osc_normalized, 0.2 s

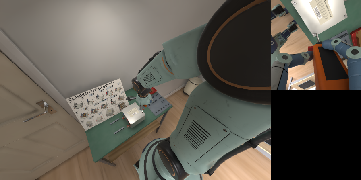R 284 -82 243, 4 -18 -98, 49 -85 17, 32, tips 0 -11 142, 35 2 144, -13 23 145. Base. Camera 34 165 769, 56 -39 -73, -57 -82 0

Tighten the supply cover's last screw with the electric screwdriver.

[-0.048, -0.043, -0.034, 0.000, 0.000, 0.000, 0.76, 0.000, 0.000, 0.000, 0.000, 0.000, 0.000, 0.000, 0.000, 0.000, 0.000, 0.000, 0.000]
